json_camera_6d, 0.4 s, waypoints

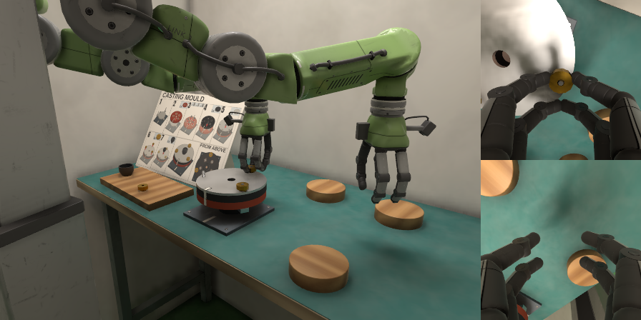R 272 58 679, 2 95 30, 3 30 -95, 49, tips 18 -33 147, 18 33 146, -18 33 147, -18 -32 147. L 42 19 923, 1 95 30, 43 -28 86, 21, tips 19 18 146, 18 -18 146, -18 -4 140, -18 6 141. Base. Camera 406, -2 -95 -30
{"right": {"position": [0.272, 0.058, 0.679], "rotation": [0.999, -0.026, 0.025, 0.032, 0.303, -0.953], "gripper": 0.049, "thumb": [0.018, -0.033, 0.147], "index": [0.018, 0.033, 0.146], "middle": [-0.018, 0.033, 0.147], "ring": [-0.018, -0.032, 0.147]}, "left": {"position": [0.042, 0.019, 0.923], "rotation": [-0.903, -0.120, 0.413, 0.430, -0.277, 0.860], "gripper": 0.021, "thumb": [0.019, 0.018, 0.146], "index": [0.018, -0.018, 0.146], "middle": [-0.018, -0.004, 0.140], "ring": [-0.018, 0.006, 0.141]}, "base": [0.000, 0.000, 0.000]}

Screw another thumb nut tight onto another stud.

{"right": {"position": [0.272, 0.058, 0.678], "rotation": [0.999, -0.026, 0.025, 0.032, 0.303, -0.953], "gripper": 0.050, "thumb": [0.018, -0.033, 0.147], "index": [0.018, 0.033, 0.146], "middle": [-0.018, 0.033, 0.147], "ring": [-0.018, -0.033, 0.147]}, "left": {"position": [0.043, 0.019, 0.919], "rotation": [-0.808, -0.168, 0.565, 0.590, -0.250, 0.768], "gripper": 0.006, "thumb": [0.019, -0.010, 0.132], "index": [0.018, 0.020, 0.125], "middle": [-0.018, 0.016, 0.128], "ring": [-0.018, -0.016, 0.129]}, "base": [0.000, 0.000, 0.000]}
